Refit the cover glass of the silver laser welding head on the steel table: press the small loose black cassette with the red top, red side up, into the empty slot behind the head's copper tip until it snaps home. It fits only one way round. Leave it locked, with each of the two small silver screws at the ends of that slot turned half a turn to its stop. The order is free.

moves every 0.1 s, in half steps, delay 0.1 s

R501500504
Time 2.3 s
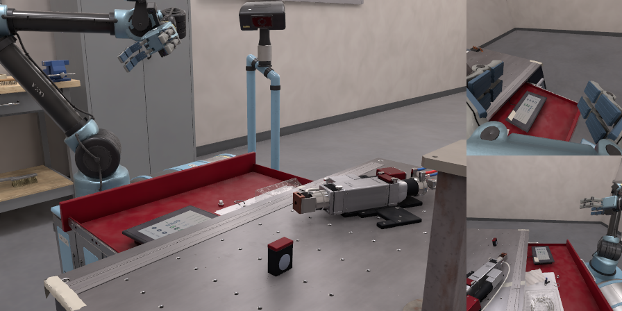C516 R438512544480531407412537531120

R505500496502500499500
R512504486503500497500
R522510470506500494500
R533516452512500490500
R542520439517500486500
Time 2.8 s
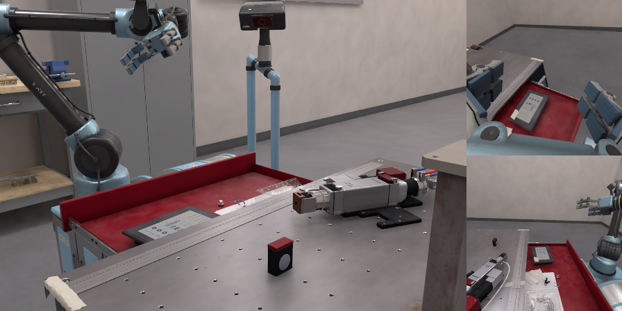C516 R442515538481536409414538533120

R548522433519498486500
R551524428520498483500
R553526423522498483500
R556526418521498481500
R560528412523498480500
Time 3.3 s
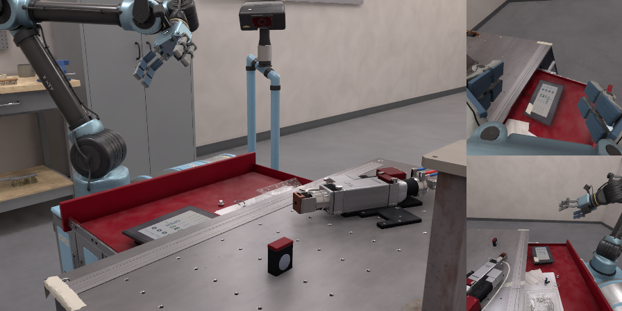C516 R455522517487555418420543541120

R563528407524498478500
R566528402526498477500
R566530402526498477500
R568530401526498477500
R568530401524498478500
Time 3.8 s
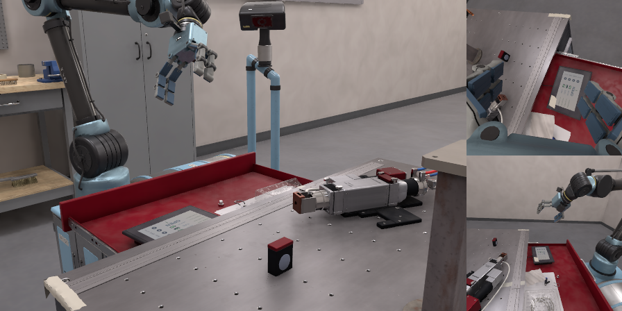C516 R471531491499575434428546552120

R567530399524498478500
R565530400524498478500
R565528400526498477500
R567530399525498480500
R567532399526500481500
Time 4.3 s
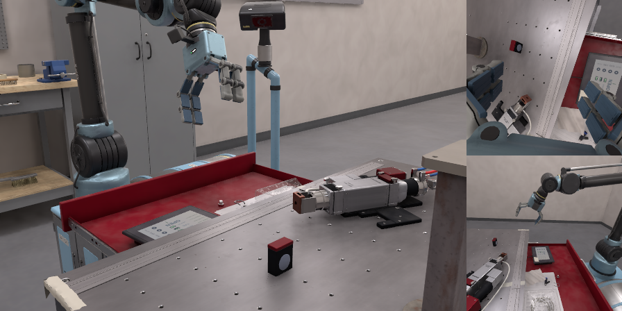C516 R488539464515587453436545563120

R566532402524500484500
R559534408524500490500
R553536416523500499500
R549538424523500507500
R548538426525500513500
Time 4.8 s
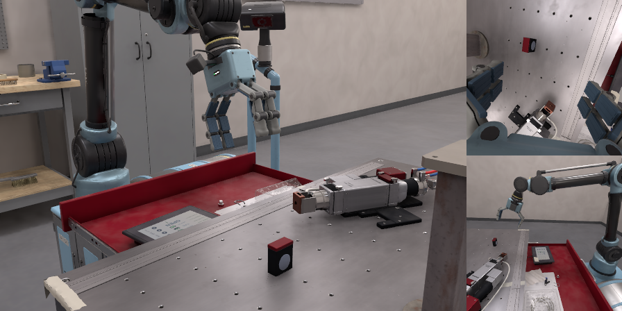C516 R503549440518595474439532572120

R547540429524500516500
R543542430524500516500
R541538437522500516500
R538536440520500517500
R532528454514500512500
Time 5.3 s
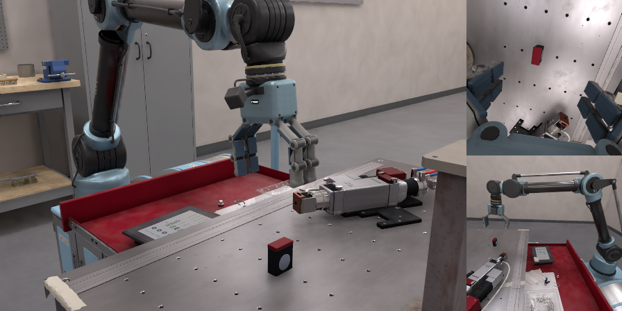C516 R514559423504600495436506577120

R521520468511500507500
R512508486506500505500
hold
hold
hold
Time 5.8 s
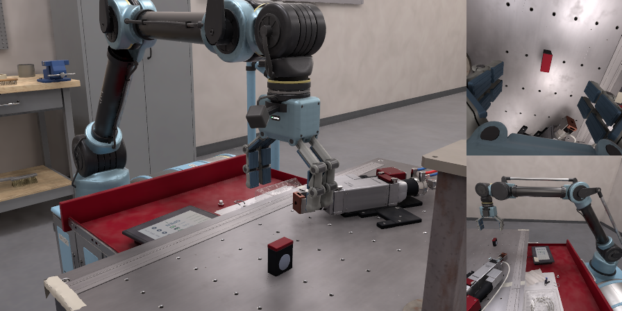C516 R516562418500600500436500577120

hold
hold
hold
R503498503
hold
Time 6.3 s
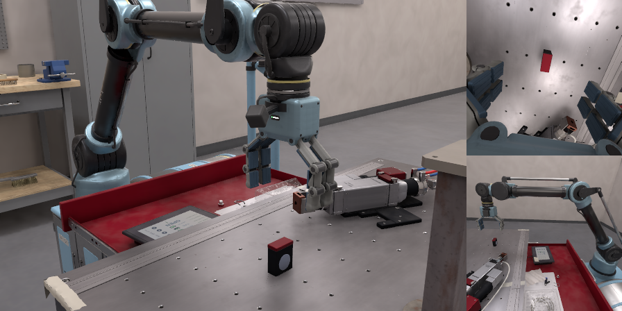C516 R516562418500600500436500577120

hold
hold
R498508501500498500460
R495520497500496500460
R492534494500494500460
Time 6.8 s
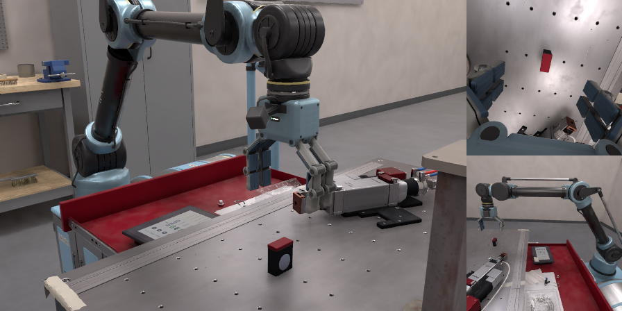C516 R516564418500600500435500576099

R489544493500494500460
R490542495500494500461
R495534497500496500469
R497526499
R500524500
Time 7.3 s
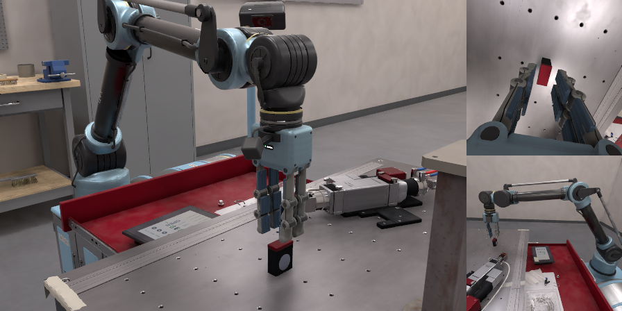C516 R514574416500600500432500573034

R501520502
R503516501
R500508500
hold
R501500502
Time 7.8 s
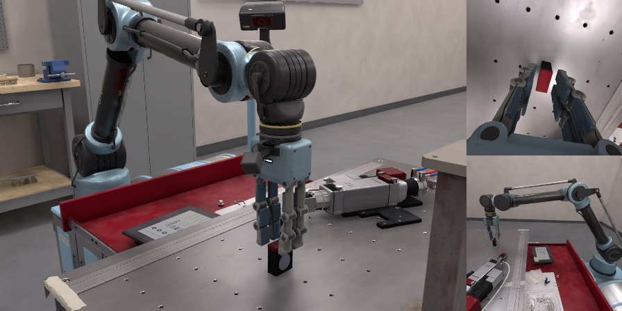C516 R513578416500600500432500573034

R503500501500500500466
R503498501
hold
hold
hold
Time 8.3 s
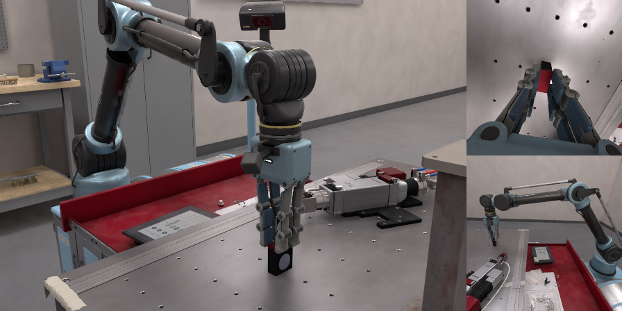C516 R514578416500600500432500573020

hold
hold
hold
R501488504500498500500
R503472503500496500500
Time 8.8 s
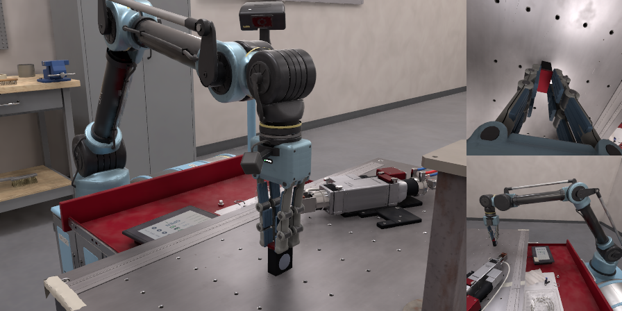C516 R514577416500600500432500573019

R504450505500492500500
R507434508500488500500
R510420520498484501500
R518418530498476501500
R531432553500466500500
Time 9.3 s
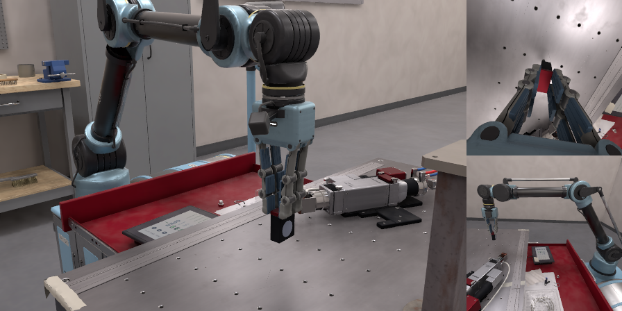C516 R516560420500600500423500563019

R544452574500456500500
R553474590500450500500
R558490597500448500500
R558496599500446500500
R558496599500446500500
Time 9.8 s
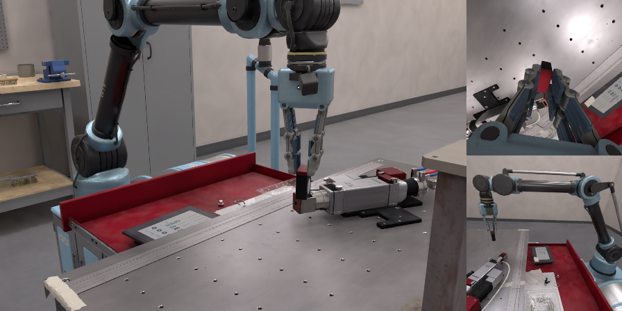C516 R529553443500600499403500523019

R558498597502446499500
R557498595502448499500
R550498585502456499500
R541500571502464499500
R532506555502474499500
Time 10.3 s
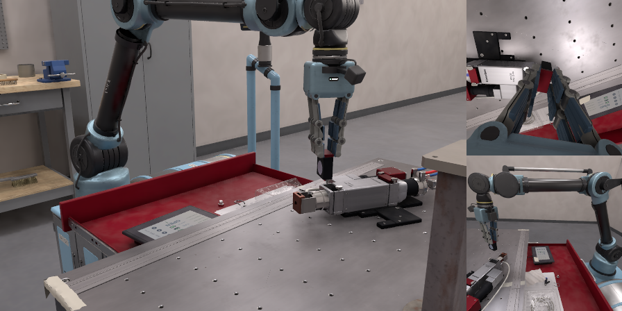C516 R541553464500600499401500483019

R526512542500484500500
R517516528500492500500
R512516519
R507510510
hold
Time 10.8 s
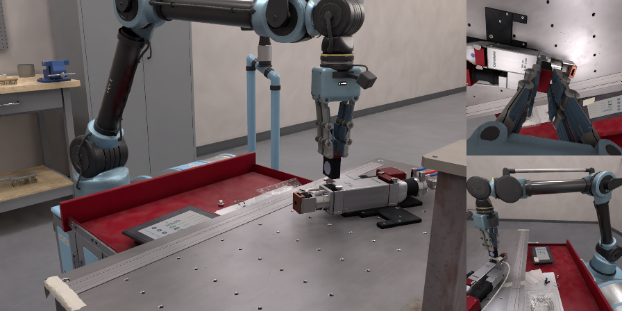C516 R546557473500600500404500472019

hold
hold
R503502501
R505506503500498500500
R506508505500496500500
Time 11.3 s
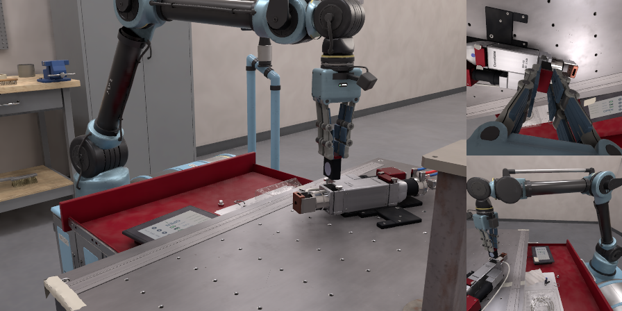C516 R547557473500600500404500472019

R506508505500496500500
R504508505500496500500
R503508503
R503510501
R503510501
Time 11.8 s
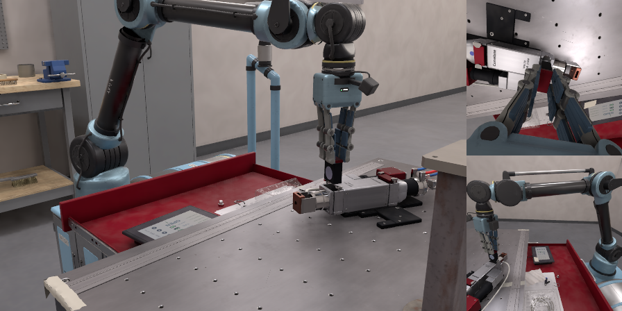C516 R547560474500600500405500469019

R501510502
R501510502
R503510501
R503508501
R501508502
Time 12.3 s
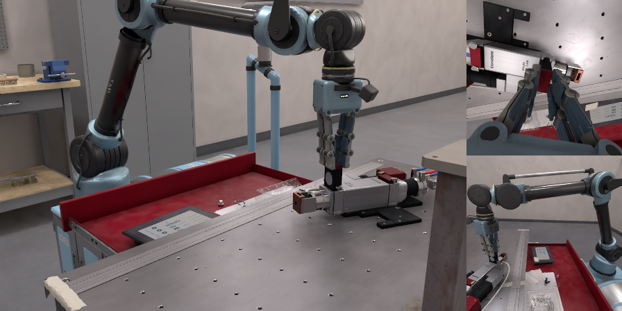C516 R547563474500600500405500469019

R501510502
R503510501
R503510501
R501510502
R501510502
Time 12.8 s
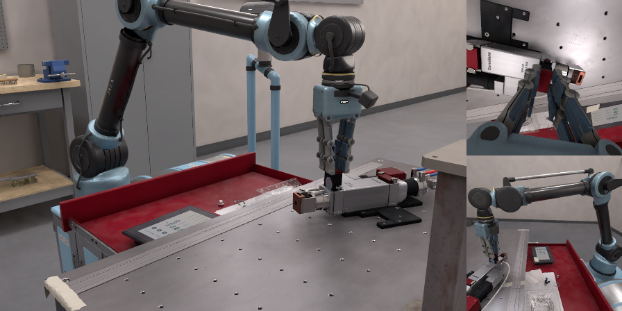C516 R547566474500600500405500469019

R502508499
R502510499
R501510502
R501510502
R501510502
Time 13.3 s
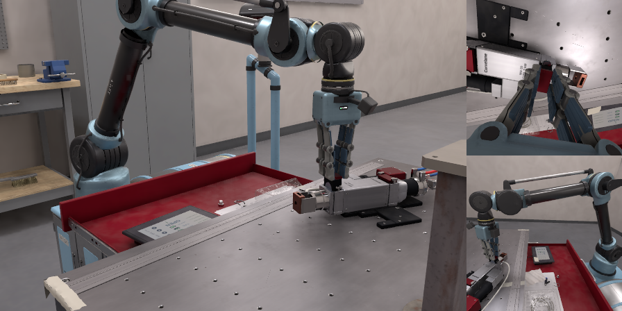C516 R547569474500600500405500469019

R503510501
R503508501
R503508501
R501510502
R501510502
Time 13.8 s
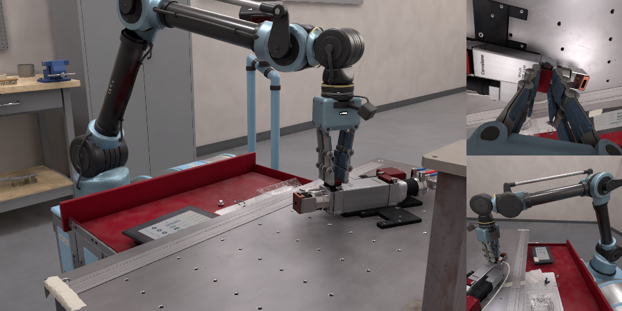C516 R547571474500600500405500469019

R502510499
R502510499
R501506502500500500514
R501502502500500500508
hold
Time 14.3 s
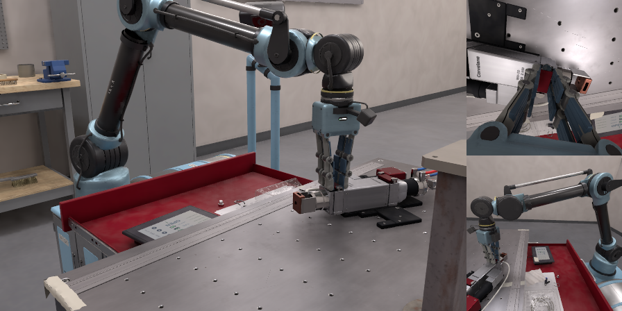C516 R547573474500600500405500469028

hold
hold
R503498501
R503496501
R503492501
R501488502
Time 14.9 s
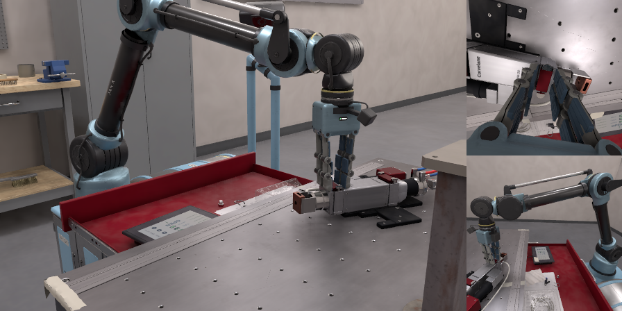C516 R547573474500600500405500469028

R501488502
R501490502500506500500
R503494501500516500500
R503496501500534500484
R503498501501556502500
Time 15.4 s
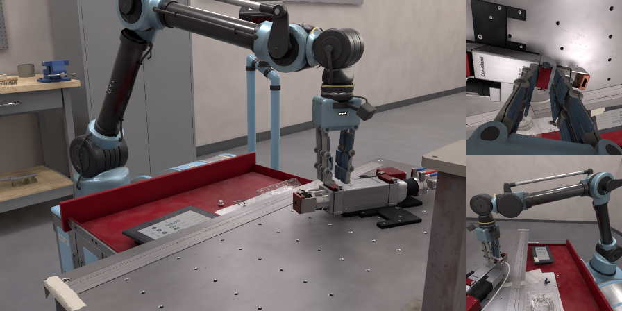C516 R547571474500600500403500477028

R501498502501578502500
R503498501500594500500
R503498501500602500500
R503498501501606502500
R501498504501604502500
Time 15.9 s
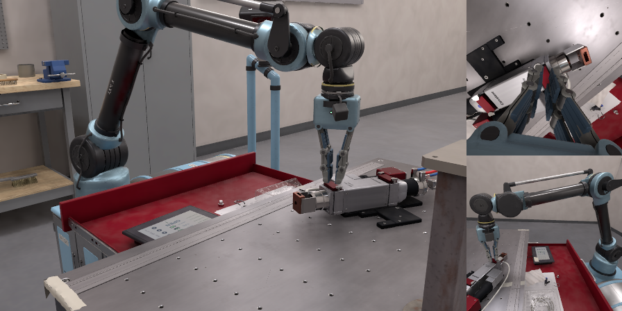C516 R548570474500600500415500553012

R503498503500596500500
R503500501500576500500
R503502501501548502500
R501504502501524502500
R501508502
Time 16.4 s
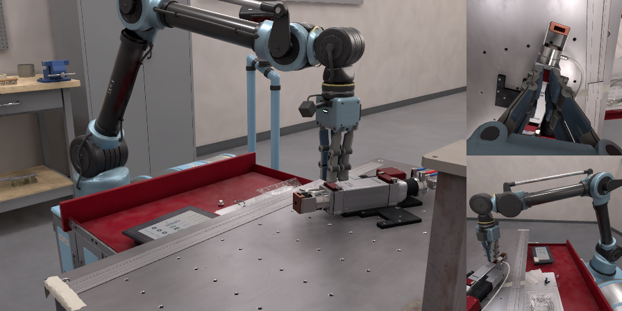C516 R548570474500600500466500594012

R500510500
R503510501
R503508501
R503508501
R502510499
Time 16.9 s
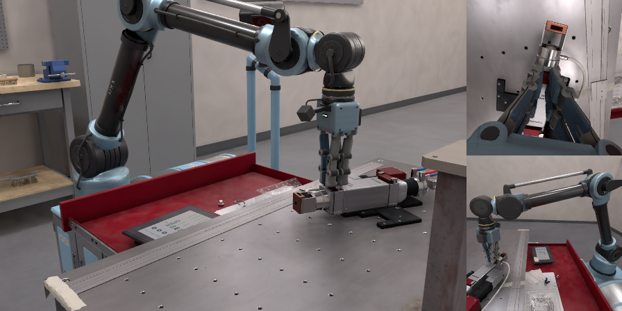C516 R548573474500600500469500595012

R501500502
hold
hold
hold
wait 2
R503492501
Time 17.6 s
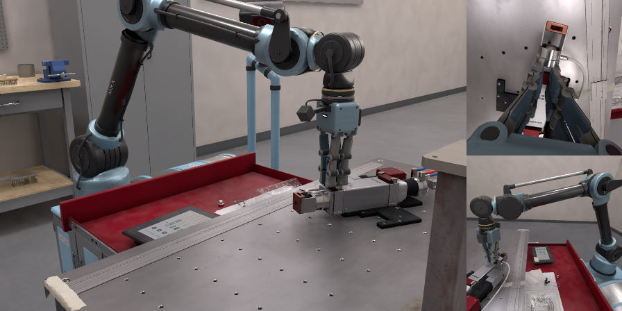C516 R548573474500600500469500595012

R501484504500500500507
R495484516
R491492530
R491498532
R493504525
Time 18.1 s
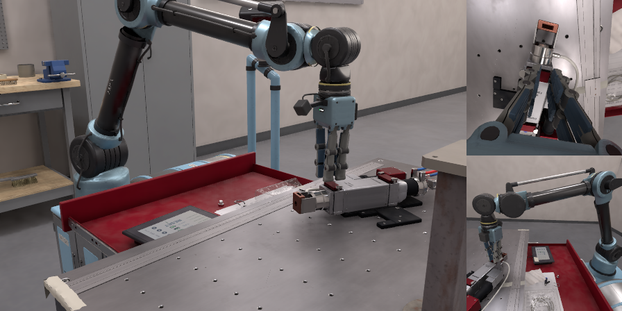C516 R546570478500600500469500595019

R496510514
R500514506500500500496
hold
R502504499500500500481
hold
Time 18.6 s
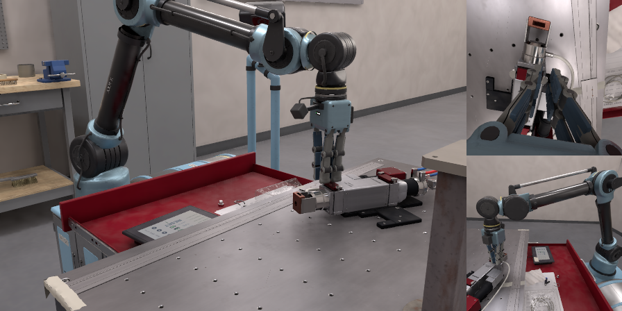C516 R545573480500600500469500595012

hold
hold
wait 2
R503500501500524500500
R503500501500550500500
R503500501501576502500
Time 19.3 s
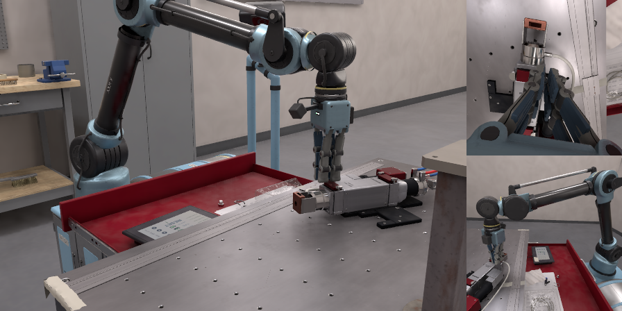C516 R545573480500600500480500598008

R504500501501594502500
R504500501500602500500
R504500501500604500500
R504500501500604500500
R504500499500604500500
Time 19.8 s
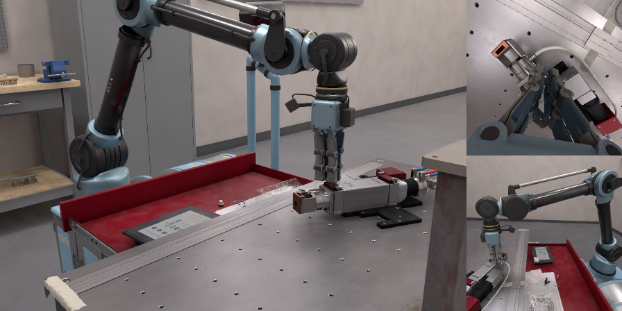C516 R546573480500600500570500572008

R504500499500604500500
R504500499500606500500
R504500499500606500500
R504500499500604500500
R503500497500604500500
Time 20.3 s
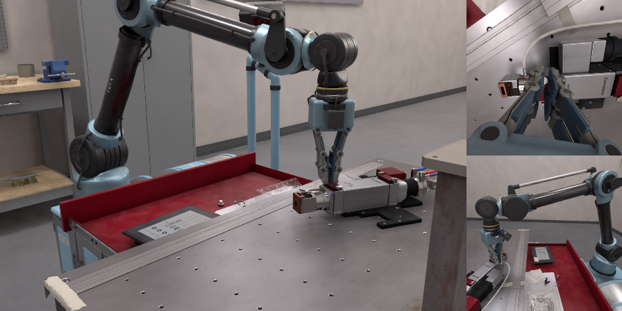C516 R546573480500600500599500484008

R501500497500604500500
R501500497500604500500
R501500497500602500500
R501500497500586500500
R502500499500566500500
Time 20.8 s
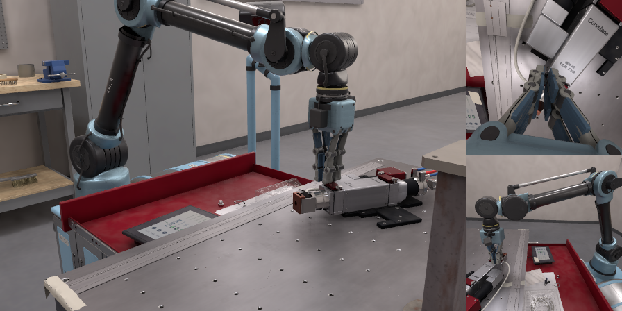C516 R546573479500600500548500412008

R502500499500546500500
R502500499500532500500
R502500499498518501500
hold
R501500502500498500500
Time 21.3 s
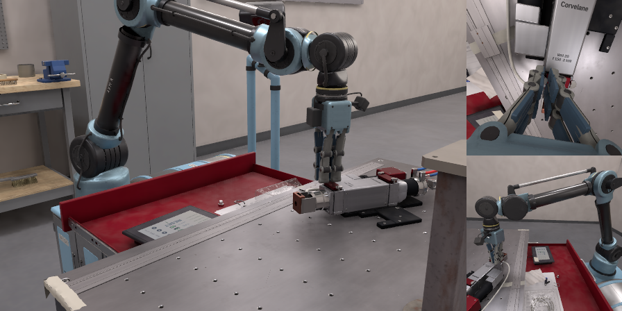C516 R546573479500600500525500403008

hold
hold
hold
hold
R503500501500500500514
R503498501500500500511
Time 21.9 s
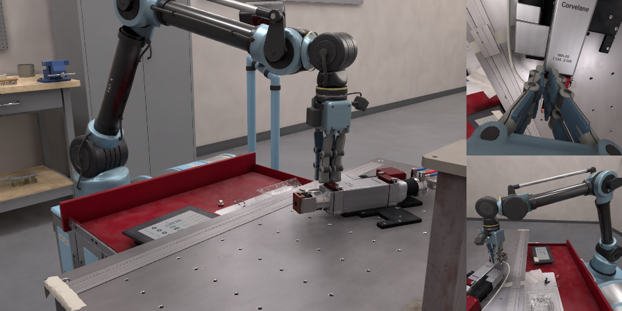C516 R546573479500600500526500403012

hold
hold
hold
R501498502
R501496502
R500488500500496500500
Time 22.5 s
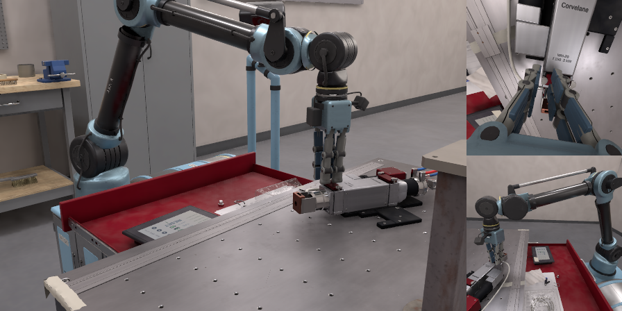C516 R546572479500600500526500403019

R502484499500488500500
R503488497500464500500
R505494494500438500500
R505496490500414500500
R507496489500400500500
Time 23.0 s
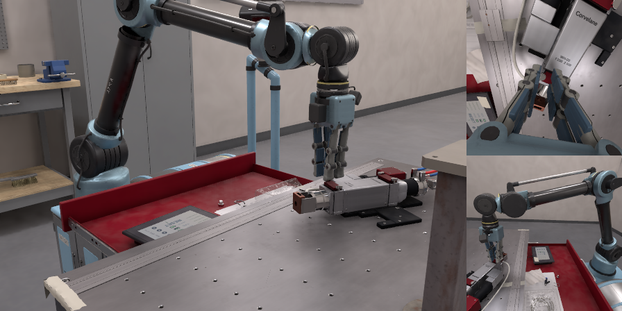C516 R546570478500600501564501423019

R507498487499396498500
R507498487499394498500
R507498487499394498500
R507498489500394500500
R505500488500394500500
